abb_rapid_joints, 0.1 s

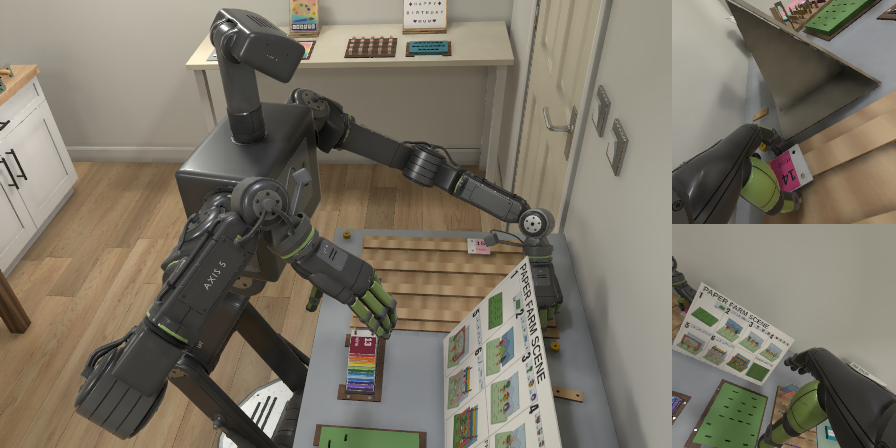R joints 120 86 -69 137 100 -100 51, 302 -308 420, 0 0 -100, 100 0 0, 96, tips 15 -12 123, 21 106 124, 4 106 125, -13 107 122, -28 104 102. L joints 55 22 -59 52 87 -60 -60, 580 111 20, 0 0 -100, -28 96 -1, 58, tips 15 -10 124, 24 -81 125, 7 -85 125, -10 -40 66, -21 -39 59. Torso joints 472. Base. Camera 506 -874 1069, -27 73 -63, 95 30 -7
T_ROB_R: MoveAbsJ [120.1,86.2,-69.4,136.8,99.8,-99.7,51.3], vmax, fine, tool0;
T_ROB_R: g_MoveTo 96.0;
T_ROB_R: Set_thumb [15.0,-12.0,123.1];
T_ROB_R: Set_index [21.1,105.6,124.2];
T_ROB_R: Set_middle [4.0,106.3,125.3];
T_ROB_R: Set_ring [-12.5,106.7,121.6];
T_ROB_R: Set_little [-28.1,104.4,102.2];
T_ROB_L: MoveAbsJ [54.9,21.7,-58.5,52.5,86.7,-60.4,-60.5], vmax, fine, tool0;
T_ROB_L: g_MoveTo 57.7;
T_ROB_L: Set_thumb [14.8,-10.5,124.3];
T_ROB_L: Set_index [23.9,-81.3,125.5];
T_ROB_L: Set_middle [6.5,-85.0,125.3];
T_ROB_L: Set_ring [-9.5,-40.0,66.0];
T_ROB_L: Set_little [-21.5,-38.7,59.4];
Set_torso [472.2];
Set_base [0.0,0.0,0.0];

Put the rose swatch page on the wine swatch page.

T_ROB_L: MoveAbsJ [54.8,21.7,-58.4,52.4,86.9,-60.3,-60.7], vmax, fine, tool0;
T_ROB_L: g_MoveTo 41.1;
T_ROB_L: Set_thumb [14.8,-15.6,124.3];
T_ROB_L: Set_index [23.9,-80.8,125.5];
T_ROB_L: Set_middle [6.5,-82.5,124.7];
T_ROB_L: Set_ring [-9.5,-40.0,63.0];
T_ROB_L: Set_little [-20.5,-39.7,57.4];
Set_base [0.0,0.1,0.0];
